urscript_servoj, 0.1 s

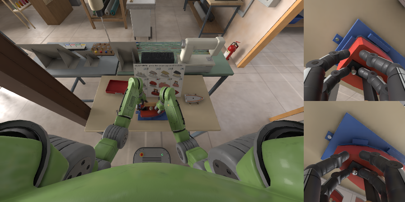R joints -18 -10 28 93 133 133 23, 442 -72 90, 9 6 -99, -59 81 0, 16, tips 18 -16 146, 18 16 147, -18 16 147, -18 -16 147. L joints -14 -10 56 56 136 134 -88, 467 82 90, -10 -6 -99, 59 -81 -1, 15, tips 18 16 146, 18 -15 147, -18 -16 147, -18 15 147. Torso joints 839. Base. Head 0 60. Camera 100 0 819, 50 0 -87, 0 -100 0
servoj([-0.3143, -0.1781, 0.4966, 1.6298, 2.3140, 2.3290, 0.4020]) # right
rq_move(222) # right
set_thumb([0.018, -0.016, 0.146]) # right
set_index([0.018, 0.016, 0.147]) # right
set_middle([-0.018, 0.016, 0.147]) # right
set_ring([-0.018, -0.016, 0.147]) # right
servoj([-0.2376, -0.1825, 0.9690, 0.9778, 2.3685, 2.3303, -1.5406]) # left
rq_move(225) # left
set_thumb([0.018, 0.016, 0.146]) # left
set_index([0.018, -0.015, 0.147]) # left
set_middle([-0.018, -0.016, 0.147]) # left
set_ring([-0.018, 0.015, 0.147]) # left
set_torso([0.839])
set_base([0.000, 0.000, 0.0000])
set_head([0.0007, 1.0495])

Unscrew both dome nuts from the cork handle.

servoj([-0.3206, -0.1691, 0.4773, 1.6394, 2.3089, 2.3263, 0.4561]) # right
rq_move(223) # right
set_index([0.018, 0.017, 0.147]) # right
set_middle([-0.018, 0.017, 0.147]) # right
servoj([-0.2414, -0.1868, 0.9886, 0.9522, 2.3759, 2.3113, -1.5752]) # left
rq_move(224) # left
set_ring([-0.018, 0.015, 0.146]) # left
set_base([0.000, 0.000, -0.0002])
set_head([0.0011, 1.0471])
